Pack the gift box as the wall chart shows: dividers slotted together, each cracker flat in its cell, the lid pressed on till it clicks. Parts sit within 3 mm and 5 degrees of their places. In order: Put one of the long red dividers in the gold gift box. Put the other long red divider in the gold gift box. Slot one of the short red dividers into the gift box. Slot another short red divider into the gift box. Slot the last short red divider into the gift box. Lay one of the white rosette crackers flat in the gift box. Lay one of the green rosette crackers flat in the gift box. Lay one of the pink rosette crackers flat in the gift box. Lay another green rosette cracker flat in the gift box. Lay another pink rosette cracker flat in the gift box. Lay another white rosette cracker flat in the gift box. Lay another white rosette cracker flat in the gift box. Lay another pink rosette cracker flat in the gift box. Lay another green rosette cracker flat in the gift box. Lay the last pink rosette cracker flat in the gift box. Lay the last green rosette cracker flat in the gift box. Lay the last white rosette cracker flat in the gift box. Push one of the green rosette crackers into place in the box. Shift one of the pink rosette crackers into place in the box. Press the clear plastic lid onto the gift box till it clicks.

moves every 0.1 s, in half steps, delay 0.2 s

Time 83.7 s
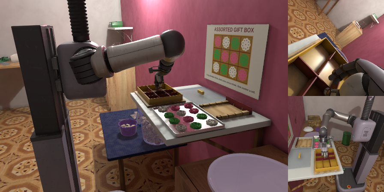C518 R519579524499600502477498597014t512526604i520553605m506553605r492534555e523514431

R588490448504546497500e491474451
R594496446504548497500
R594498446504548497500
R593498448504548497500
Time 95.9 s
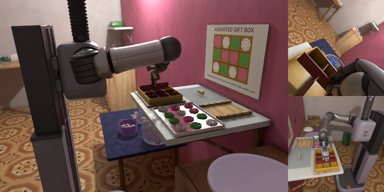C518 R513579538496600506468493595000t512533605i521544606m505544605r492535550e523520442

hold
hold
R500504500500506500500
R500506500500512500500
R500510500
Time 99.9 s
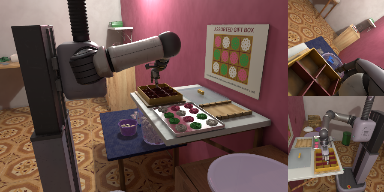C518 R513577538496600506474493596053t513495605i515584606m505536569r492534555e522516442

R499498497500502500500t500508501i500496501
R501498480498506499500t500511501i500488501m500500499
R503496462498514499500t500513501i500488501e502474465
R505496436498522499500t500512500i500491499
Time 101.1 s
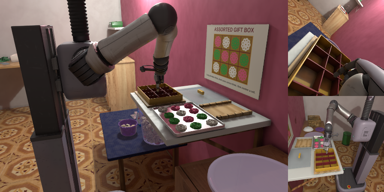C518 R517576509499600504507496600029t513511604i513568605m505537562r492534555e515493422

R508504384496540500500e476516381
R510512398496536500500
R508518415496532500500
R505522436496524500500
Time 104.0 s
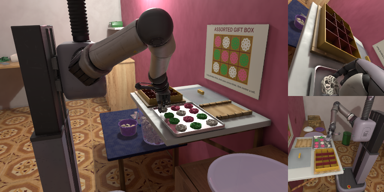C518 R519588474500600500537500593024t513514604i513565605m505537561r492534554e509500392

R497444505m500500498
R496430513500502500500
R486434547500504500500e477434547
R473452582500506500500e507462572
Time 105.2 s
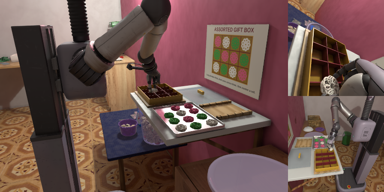C518 R509575507500600499542501591024t512514604i512564606m505537558r492534552e511488425

R461506615500506500500
R466512601
R474514579502504501500
R480514559
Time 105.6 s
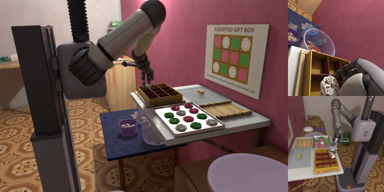C518 R501575531500600499546501589024t512514604i512564606m505537558r492534552e508492451

R489508535503502499500
R495504515
hold
hold
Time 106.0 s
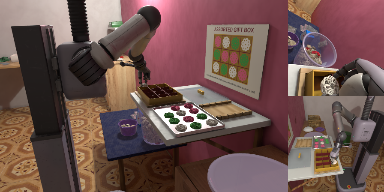C518 R498578541500600500547501588024t512514604i512564606m505537558r492534552e506494458

hold
hold
R497510501
R497520501
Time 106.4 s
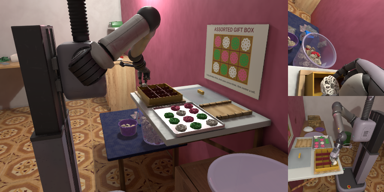C518 R498578541500600500547500588024t512514604i512564606m505537558r492534552e506494458

R497528501
R500530500
R500526500
R500520500t500503500i501497500r500501499
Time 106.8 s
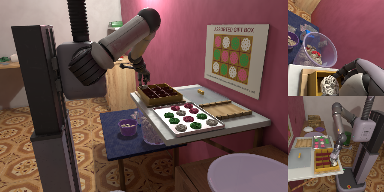C518 R498581541500600500547500588024t512514604i512564606m505537558r492534552e506496459

Rt500501500i500499500r500501500
R498502499t500499500i500501500r500499500
R497492501t500498500i500502500r500499501
R497484501t500499500i500501500
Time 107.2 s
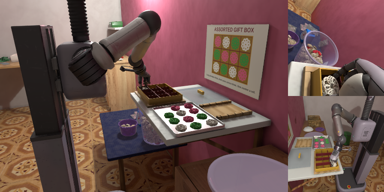C518 R498584541500600500547500588025t512513605i513565606m505537558r492535551e507498461

R499474502t500499500i500501500e500490491
R500468496t500498500i500504500m500500501e500486487
R505462480i500503500m500500502r500500502e505478471
R513460460m500500503e507470454
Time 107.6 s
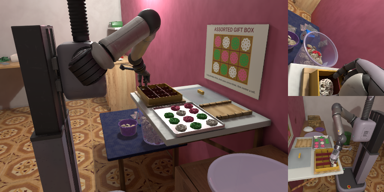C518 R498581541500600500547500588027t512512605i512567606m505537558r492534552e506496459

R524470429m500500503r500500503e517468430
R531484401i500499500m500500503e522472410
R537494380e524476392
R540498370e522482379
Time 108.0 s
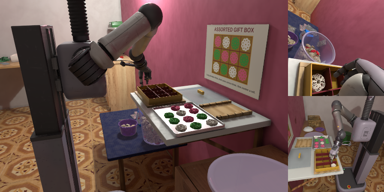C518 R501576531500600500547500588030t512510605i512569606m505536561r492533555e509491449

R541498367e515486371
R541498367e506490367
R541498367i500500499
R541500367
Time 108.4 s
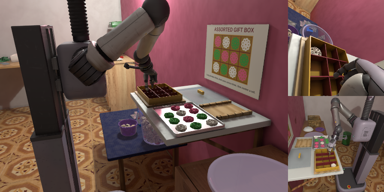C518 R508575509500600501547499588029t512510605i512568606m505536562r492534555e512488428

R541500367
R541500367
R542500369
R540504375
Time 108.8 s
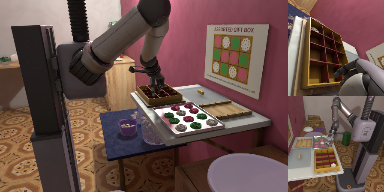C518 R515575489500600501547499588029t512510605i513568605m505536562r492534555e510488410

R534510390
R529518405
R525522427
R519522447
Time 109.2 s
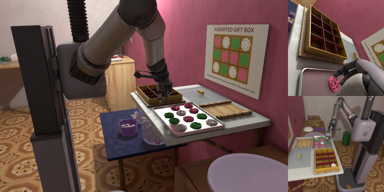C518 R521576468500600501547499588029t512510605i513568605m505536562r492534555e499488390

R511514468
hold
hold
hold
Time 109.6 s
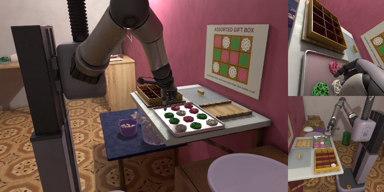C518 R524580459500600500547500588029t512510605i513568605m505536562r492534555e494488384

hold
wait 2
R500500504
hold
hold
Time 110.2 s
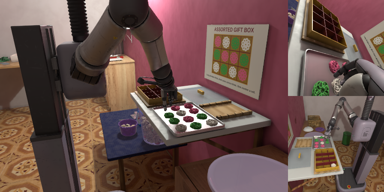C518 R524580459500600500547500588029t512510605i513568605m505536562r492534555e494488384

hold
R500516496500496500500
R503534490500492500500
R503544490500490500500
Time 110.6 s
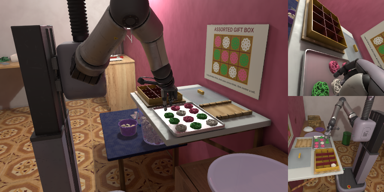C518 R524580459500600500547500588029t512510605i513568605m505536562r492534555e495489384

R503540495
R500528500
R499518502
hold
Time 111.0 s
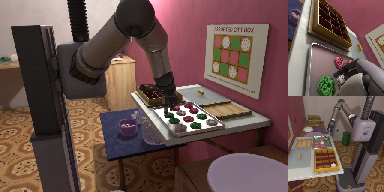C518 R525586458500600500543500590029t512510605i513568605m505536562r492534555e498494383

R499504502
hold
Rt500504500i500495500
Rt500505500
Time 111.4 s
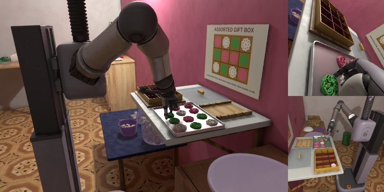C518 R525588458500600500543500590029t512510605i513568605m505536562r492534555e499497381

hold
Rt501500500i500500501
Rt501504500i501496500m500500499r500500499
Rm500500498r500500498
R499496502t500505499i500495499m500500497
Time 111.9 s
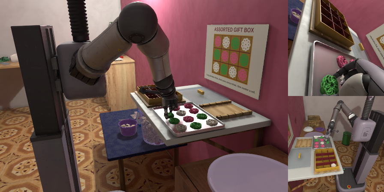C518 R525588458500600500543500590025t512513605i512565605m505536562r492534555e499497381

R499486502t500505499i500495499m500500497r500500498
R499470502r500500498
R498448504m500500498r500501498e466412550
R496432512500502500500e453380586
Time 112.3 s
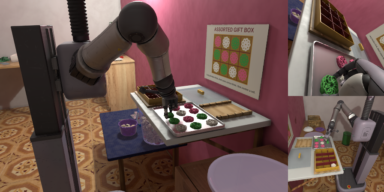C518 R525587458500600500543500590024t513514604i512564605m505537559r492534553e498495382

R493434541e469410576
R490448575e504466551
R485472607499502502500e548520533
R485488622e571536546
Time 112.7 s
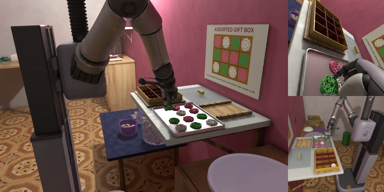C518 R524577461500600500544500590024t513514604i513563605m505537558r492534551e493480393

R482496632500504500500e576534571
R479496637
R478498639
R479498637501502498500
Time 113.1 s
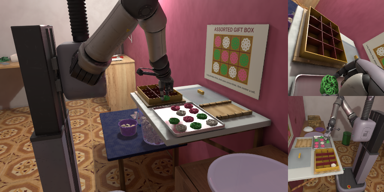C518 R521575481499600499545501589024t513514604i513564605m505537558r492535551e505485405

R477500636
R477500636503502499500
R477500636503502499500
R478500634
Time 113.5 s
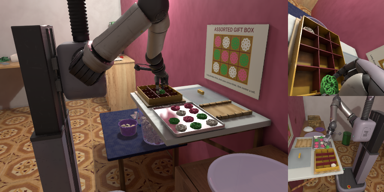C518 R519575501500600499546501589024t513514604i513563605m505537558r492535551e510486420

R480500631
R480502626501502498500
R483506612
R486512596
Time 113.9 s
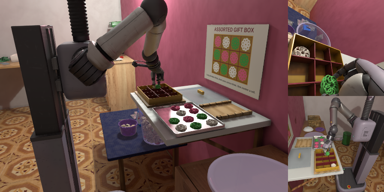C518 R515575523500600499547501588024t513514604i513563605m505537558r492535551e510489441

R490514575
R492514556502502501500
R495508533
hold
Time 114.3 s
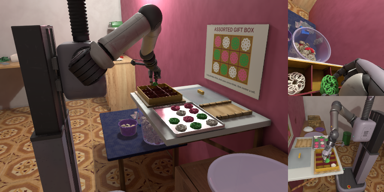C518 R512577542500600499548501588024t513514604i513563605m505537558r492535551e507495458

hold
hold
hold
hold
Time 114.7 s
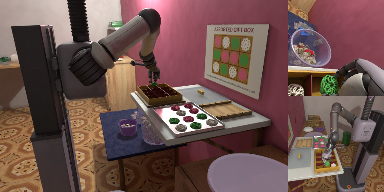C518 R512578545500600500548500588024t513514604i513563605m505537558r492535551e506496459

hold
hold
R501498498
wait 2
R498500499
hold
R497502501
R495510502501498498500
R494520504e503512508
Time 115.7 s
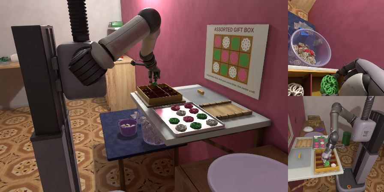C518 R512578545500600500548500588024t513514604i513563605m505537558r492535551e506496459

R494528504
R496528503t499505500
R498524499
R498518499t499504500i500497500
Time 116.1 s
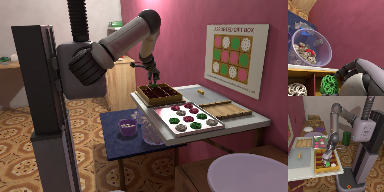C518 R511581545500600500548500588024t512514604i513563605m505537558r492535551e507498461

Rt500501500i500499500
Rt501499500i500501500
R500494500t501498500i500502500
R498486499t501500500i501500500
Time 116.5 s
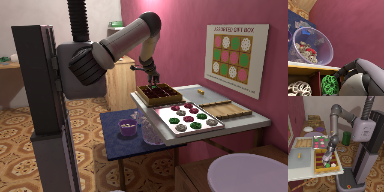C518 R511584545500600500548500588024t511514605i512564605m505537558r492535551e507499462

R499474502t500499500i500501500
R499468497t500498500i500502500
R508460484
R520460463i500502500m500500502r500500501
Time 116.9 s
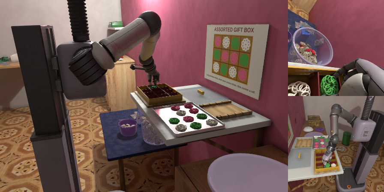C518 R511582545500600500548500588026t512512605i513565605m505537558r492535551e507498461

R539468434m500500503r500499503e520474432
R553482410i500501500m500500504e528478416
R564494393r500500503e531482401
R568498384e525484394
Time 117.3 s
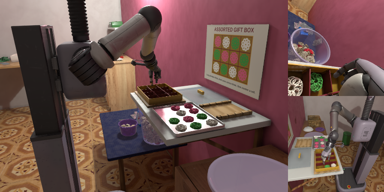C518 R514576540501600500548499588029t512510605i513567605m505536559r492534552e508494455

R570500381m500500501r500500501e520490392
R571500379e515492389
R571498379e507496390
R569500378e502502392
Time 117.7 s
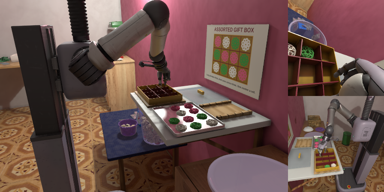C518 R525576522501600501547499588029t512510605i512568605m505536562r492534555e512491438

R570500381e499510393
R567502386e498518396
R559510398e499528408
R550520413
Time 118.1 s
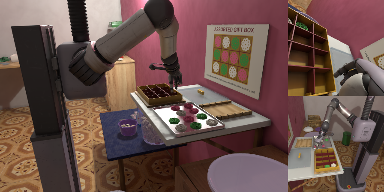C518 R539575498501600501548499588029t512510605i512568605m505536562r492534555e513492414

R540524433
R528522452
R516514472
R508506488
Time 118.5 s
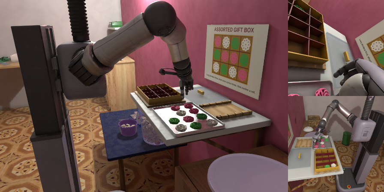C518 R548579484500600501548499588029t512510605i512568605m505536562r492534555e513497403

hold
hold
hold
hold
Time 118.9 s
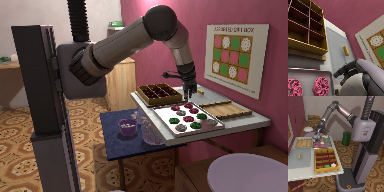C518 R549580481500600500548499588029t512510605i512568605m505536562r492534555e513498402

R497498501
R499500502500490500500
R498506504500476500500
R500512504499462502500
R500518504499454502500
R500518504499450502500
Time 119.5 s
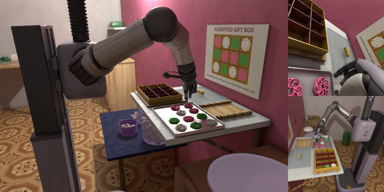C518 R549581481500600500541500591029t512510605i512568605m505536562r492534555e515503400

R500518504500450500500
R500520504500458500500
R498524504
R498526504
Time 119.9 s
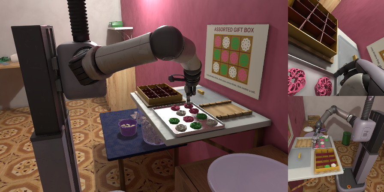C518 R550583482499600500517501598029t512510605i512568605m505536562r492534555e517512397

R496522503
R499514502
hold
hold
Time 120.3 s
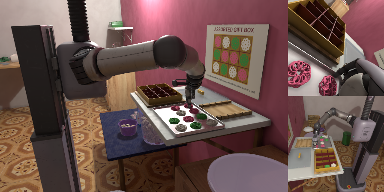C518 R550588482499600500506500600029t512510605i512568605m505536562r492534555e519517398

hold
Rt500505500i500495500
hold
Ri500495500
Rt500501500i500499500
